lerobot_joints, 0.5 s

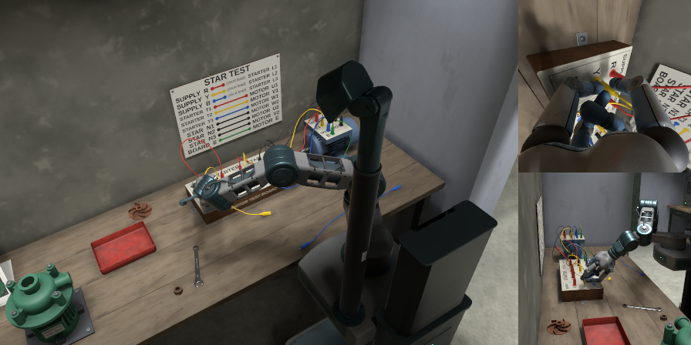R joints 30 -96 64 61 56 32 71, 633 275 856, 68 -21 -70, 45 -64 62, 0, tips 0 -16 157, 25 0 161, 0 -24 98, 1 0 150. Torso joints 561. Base. Camera -532 624 2006, 67 -32 -67, -49 -87 -7
{"j1.pos": 30.3, "j2.pos": -96.1, "j3.pos": 63.6, "j4.pos": 61.4, "j5.pos": 55.8, "j6.pos": 31.6, "j7.pos": 70.9, "grip.pos": 0, "thumb_x.pos": 0.0, "thumb_y.pos": -16.2, "thumb_z.pos": 157.1, "index_x.pos": 24.6, "index_y.pos": 0.0, "index_z.pos": 161.4, "middle_x.pos": 0.0, "middle_y.pos": -23.7, "middle_z.pos": 98.1, "ring_x.pos": 1.2, "ring_y.pos": 0.0, "ring_z.pos": 150.1, "t1.pos": 561.1, "forward.pos": 0.0, "left.pos": 0.0, "turn_left.pos": 0.0}

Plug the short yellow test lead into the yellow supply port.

{"j1.pos": 39.6, "j2.pos": -103.2, "j3.pos": 62.5, "j4.pos": 63.7, "j5.pos": 48.6, "j6.pos": 26.3, "j7.pos": 67.8, "grip.pos": 0, "thumb_x.pos": 0.0, "thumb_y.pos": -15.2, "thumb_z.pos": 158.2, "index_x.pos": 5.6, "index_y.pos": 0.0, "index_z.pos": 153.4, "middle_x.pos": 0.0, "middle_y.pos": -23.9, "middle_z.pos": 97.9, "ring_x.pos": 8.3, "ring_y.pos": 0.0, "ring_z.pos": 144.6, "t1.pos": 563.7, "forward.pos": 0.0, "left.pos": 0.0, "turn_left.pos": 0.0}
